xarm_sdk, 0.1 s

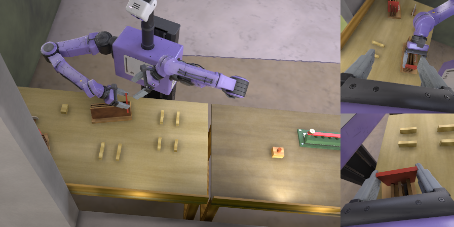R 254 -29 136, -43 68 -60, 84 54 0, 76. L 312 66 365, 40 -60 -69, -85 -53 -2, 94. Base. Camera 1199 557 1666, -53 -18 -83, -40 91 6
right.set_servo_cartesian([253.6, -29.3, 136.2, -179.7, -53.4, 122.1])
right.set_gripper_position(690)
left.set_servo_cartesian([312.4, 65.6, 365.0, -178.4, -46.3, -58.9])
left.set_gripper_position(846)
base.move(0.0, 0.0, 0.0)

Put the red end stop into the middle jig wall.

right.set_servo_cartesian([253.7, -29.3, 123.0, -179.6, -53.3, 122.1])
right.set_gripper_position(599)
left.set_servo_cartesian([312.6, 65.5, 365.0, -178.4, -46.3, -58.9])
left.set_gripper_position(850)
base.move(-0.2, 0.0, 0.0)
